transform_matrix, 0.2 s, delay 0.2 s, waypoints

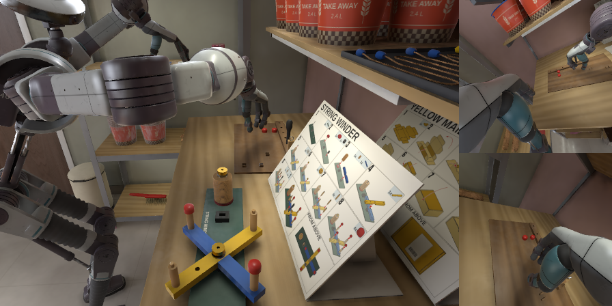R 750 -267 999, -1 -1 -100, 93 38 -1, 32, tips 21 32 153, 34 84 155, 9 84 154. L 509 15 1204, 0 0 -100, -100 0 0, 119, tips 21 14 152, 30 -130 154, 6 -130 154. Camera 270 -1134 1406, 35 81 -47, 91 -41 -2
right matrix: -0.379 0.925 -0.006 0.750 0.925 0.379 -0.011 -0.267 -0.008 -0.010 -1.000 0.999; gripper: 0.032; thumb: 0.021 0.032 0.153; index: 0.034 0.084 0.155; middle: 0.009 0.084 0.154
left matrix: 0.001 -1.000 0.000 0.509 -1.000 -0.001 0.001 0.015 -0.001 0.000 -1.000 1.204; gripper: 0.119; thumb: 0.021 0.014 0.152; index: 0.030 -0.130 0.154; middle: 0.006 -0.130 0.154

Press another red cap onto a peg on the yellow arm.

right matrix: -0.560 0.829 0.003 0.820 0.829 0.560 -0.007 -0.198 -0.008 -0.002 -1.000 0.978; gripper: 0.033; thumb: 0.021 0.031 0.152; middle: 0.008 0.085 0.154
left matrix: 0.000 -1.000 0.000 0.508 -1.000 0.000 0.000 0.015 0.000 0.000 -1.000 1.203
